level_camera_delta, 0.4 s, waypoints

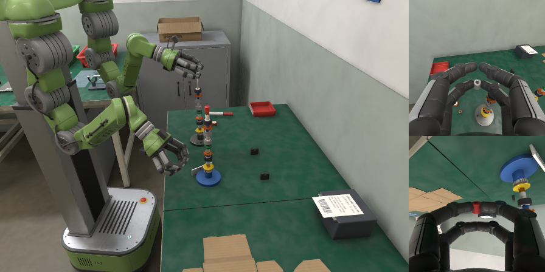R -79 553 663, 68 67 -29, 39 0 92, 7, tips 18 -11 130, 18 12 130, -18 5 129, -18 -5 130. L -31 374 1036, 92 38 -13, -14 0 -99, 1, tips 18 10 145, 18 -7 144, -18 -11 146, -18 13 146. Base. Camera 678, -1 55 84, 100 2 0

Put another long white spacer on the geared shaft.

R500500500500500500493t500515490i503474479m500476481r500524481 L503470465500503499499t500500500i500500500m500506499r500494498 B500500500
